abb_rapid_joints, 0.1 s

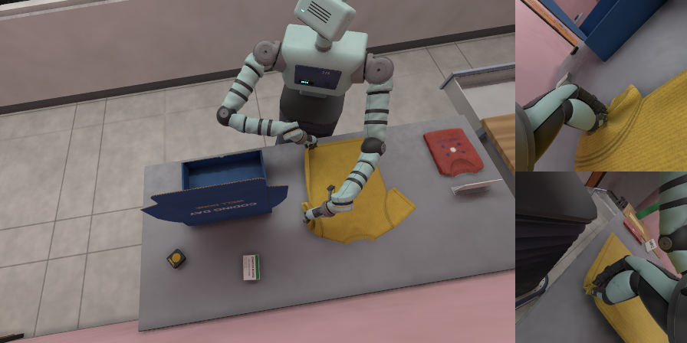R joints 70 38 -72 119 97 -65 -2, 316 32 833, 0 0 -100, -32 95 0, 0, tips 13 35 103, 19 47 105, 4 48 105. L joints 62 23 -24 58 83 -81 -14, 649 103 813, 0 0 -100, -53 85 -1, 0, tips 10 -41 101, 17 -46 105, 3 -47 104. Torso joints 205. Base. Camera 928 5 1889, -37 -15 -92, -26 96 -6
T_ROB_R: MoveAbsJ [69.8,38.2,-71.9,119.0,96.7,-65.5,-1.7], vmax, fine, tool0;
T_ROB_R: g_MoveTo 0.0;
T_ROB_R: Set_thumb [13.2,35.5,102.9];
T_ROB_R: Set_index [18.7,47.4,105.2];
T_ROB_R: Set_middle [4.3,47.8,105.3];
T_ROB_L: MoveAbsJ [61.6,22.8,-23.6,57.7,83.3,-80.8,-13.9], vmax, fine, tool0;
T_ROB_L: g_MoveTo 0.0;
T_ROB_L: Set_thumb [9.8,-40.6,101.2];
T_ROB_L: Set_index [17.0,-46.5,104.5];
T_ROB_L: Set_middle [2.5,-46.8,104.5];
Set_torso [205.0];
Set_base [0.0,0.0,0.0];

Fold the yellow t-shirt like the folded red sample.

T_ROB_R: MoveAbsJ [70.4,38.1,-72.1,119.0,97.0,-65.9,-1.3], vmax, fine, tool0;
T_ROB_R: Set_thumb [16.2,60.4,89.6];
T_ROB_R: Set_index [16.2,28.3,95.9];
T_ROB_R: Set_middle [4.1,37.7,100.5];
T_ROB_L: MoveAbsJ [61.7,23.3,-23.2,58.5,84.4,-81.6,-13.9], vmax, fine, tool0;
T_ROB_L: Set_thumb [15.8,-61.5,89.3];
T_ROB_L: Set_index [16.7,-28.2,95.5];
T_ROB_L: Set_middle [3.5,-38.4,100.2];
Set_base [0.1,-0.1,0.0];
